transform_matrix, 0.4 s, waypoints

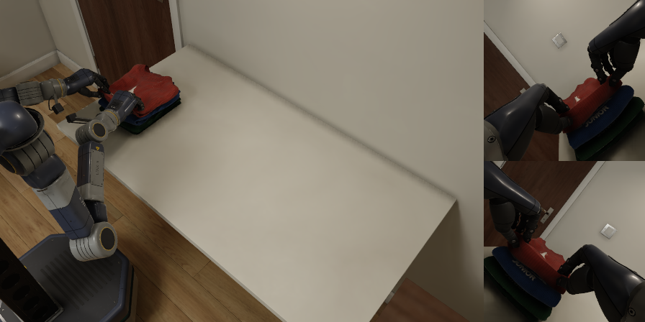R 468 -52 910, 58 22 -79, 74 28 62, 1, tips 16 36 125, 23 52 126, 7 52 126, -13 47 122, -28 49 109. L 459 73 910, 60 -14 -79, -77 18 -61, 3, tips 16 -34 125, 22 -51 126, 5 -52 126, -13 -47 121, -28 -49 109. Base. Camera -100 -1008 1897, 49 41 -77, 65 -76 0
right matrix: -0.356 0.736 0.576 0.468 0.935 0.282 0.217 -0.052 -0.003 0.616 -0.788 0.910; gripper: 0.001; thumb: 0.016 0.036 0.125; index: 0.023 0.052 0.126; middle: 0.007 0.052 0.126; ring: -0.013 0.047 0.122; little: -0.028 0.049 0.109
left matrix: -0.229 -0.769 0.597 0.459 -0.973 0.178 -0.145 0.073 0.005 -0.614 -0.789 0.910; gripper: 0.003; thumb: 0.016 -0.034 0.125; index: 0.022 -0.051 0.126; middle: 0.005 -0.052 0.126; ring: -0.013 -0.047 0.121; little: -0.028 -0.049 0.109
base: 0.000 0.000 0.000

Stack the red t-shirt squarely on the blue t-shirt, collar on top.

right matrix: -0.357 0.736 0.575 0.468 0.934 0.283 0.217 -0.053 -0.003 0.615 -0.789 0.912; gripper: 0.000; thumb: 0.020 0.075 0.106; index: 0.018 0.029 0.115; middle: 0.005 0.039 0.119; ring: -0.013 0.047 0.121
left matrix: -0.230 -0.769 0.597 0.460 -0.973 0.179 -0.145 0.073 0.005 -0.614 -0.789 0.910; gripper: 0.000; thumb: 0.020 -0.074 0.106; index: 0.018 -0.028 0.115; middle: 0.004 -0.041 0.120
